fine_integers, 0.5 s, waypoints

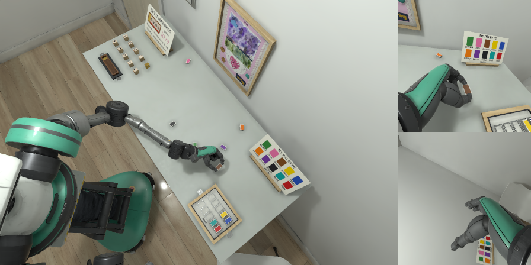R 516 -99 559, 67 72 17, 74 -65 -13, 96, tips 15 -12 123, 21 106 124, 4 106 125, -13 107 122, -28 104 102. L 627 249 64, 58 -47 -67, -64 -77 -1, 15, tips 15 -26 125, 15 -67 125, 7 -45 65, -10 -42 58, -21 -41 52. Base. Camera 538 46 1004, -2 35 -94, 99 12 3
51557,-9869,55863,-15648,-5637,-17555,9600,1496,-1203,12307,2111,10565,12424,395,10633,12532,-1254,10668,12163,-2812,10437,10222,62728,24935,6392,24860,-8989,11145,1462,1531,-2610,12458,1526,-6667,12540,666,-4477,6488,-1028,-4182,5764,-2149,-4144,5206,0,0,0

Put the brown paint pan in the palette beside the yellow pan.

51556,-9890,55853,-15646,-5641,-17551,9600,1492,-1200,12307,2112,10562,12425,393,10631,12533,-1256,10666,12164,-2813,10435,10223,63834,12312,5409,25360,-10531,8956,0,1659,-3416,12216,1607,-5983,12408,664,-4427,6526,-1047,-4198,5752,-2085,-4099,5235,-8,8,1
